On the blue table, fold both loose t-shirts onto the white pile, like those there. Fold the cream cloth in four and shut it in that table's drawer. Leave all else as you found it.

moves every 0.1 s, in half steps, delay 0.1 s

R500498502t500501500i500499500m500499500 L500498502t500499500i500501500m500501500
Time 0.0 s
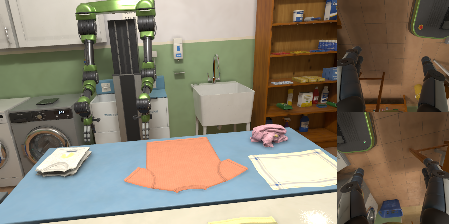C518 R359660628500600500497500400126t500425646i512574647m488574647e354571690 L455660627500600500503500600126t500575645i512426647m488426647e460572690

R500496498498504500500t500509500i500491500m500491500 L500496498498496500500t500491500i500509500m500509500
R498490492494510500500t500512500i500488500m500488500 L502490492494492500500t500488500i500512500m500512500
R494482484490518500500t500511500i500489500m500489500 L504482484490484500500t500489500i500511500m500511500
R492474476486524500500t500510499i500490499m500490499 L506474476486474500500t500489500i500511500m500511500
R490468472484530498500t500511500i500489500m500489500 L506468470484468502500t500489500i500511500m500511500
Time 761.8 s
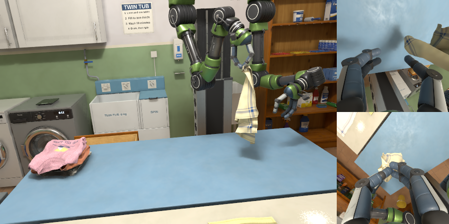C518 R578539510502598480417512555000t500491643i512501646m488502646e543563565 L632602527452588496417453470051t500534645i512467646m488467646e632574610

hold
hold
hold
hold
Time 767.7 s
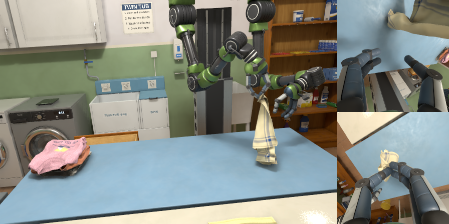C518 R588570493506599484404510526000t500491643i512501646m488502646e537567570 L632602527452588496417453470051t500534645i512467646m488467646e632574610

R458554532508502501500
R458554532508502499500
R458552532508502499500
R456552531506504501500
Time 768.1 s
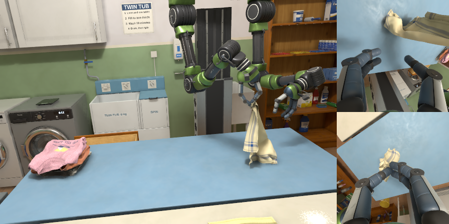C518 R581579498506599489404509527000t500491643i512501646m488502646e532570577 L632602527452588496417453470051t500534645i512467646m488467646e632574610

R456552531
R458552534504502500500
R458550532504502500500
R458550532
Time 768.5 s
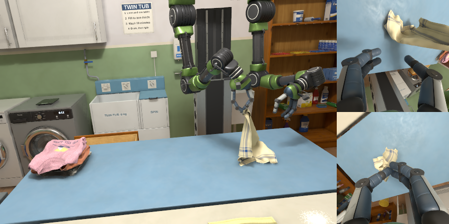C518 R575587503506599491405508529000t500491643i512501646m488502646e528572585 L632602527452588496417453470051t500534645i512467646m488467646e632574610

R456552531502502500500
R456552533502502500500
R458552534502504500500
R458552534
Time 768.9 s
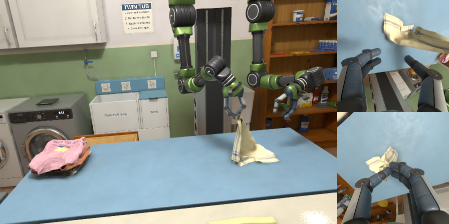C518 R568596508506600492405508530000t500491643i512501646m488502646e524574594 L632602527452588496417453470051t500534645i512467646m488467646e632574610

R458552532502502500500
R458552532502502500500
R458552532504502500500
R458554532
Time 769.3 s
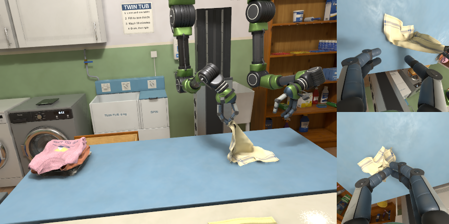C518 R562604512505600494405507532000t500491643i512501646m488502646e521574602 L632602527452588496417453470051t500534645i512467646m488467646e632574610

R458554532502502500500
R458554534502502500500
R460552534502504500500
R460552534
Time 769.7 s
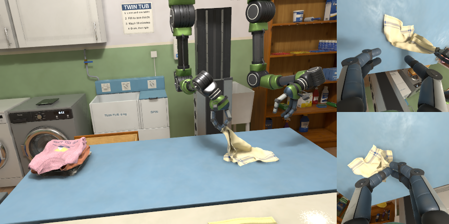C518 R555613517505600495406507533000t500491643i512501646m488502646e520574610 L632602527452588496417453470051t500534645i512467646m488467646e632574610

R460554534500504500500
R462554532
R462554532500504500500
R462556532
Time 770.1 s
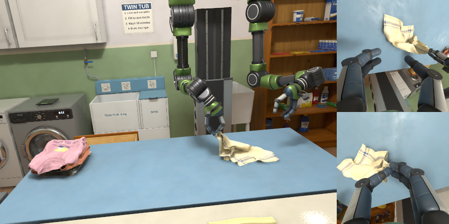C518 R549622522505600495407507535000t500491643i512501646m488502646e519573617 L632602527452588496417453470051t500534645i512467646m488467646e632574610

R462556534
R462554534500504500500
R464554534
R462552534
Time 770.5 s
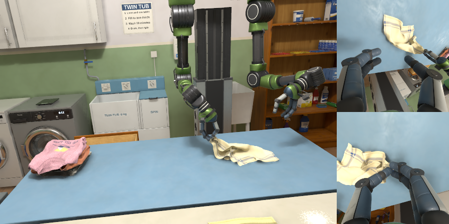C518 R543631527506600495407507537000t500491643i512501646m488502646e520572623 L632602527452588496417453470051t500534645i512467646m488467646e632574610

R460552536500502500500
R460550538500502500500
R458546538
R462540534500502502500
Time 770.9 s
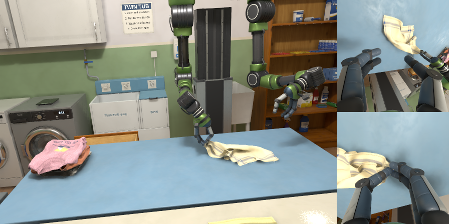C518 R537639533506600495408507538000t500491643i512501646m488502646e523571627 L632602527452588496417453470051t500534645i512467646m488467646e632574610

R466532531
R473524523
R480516518
R487510513
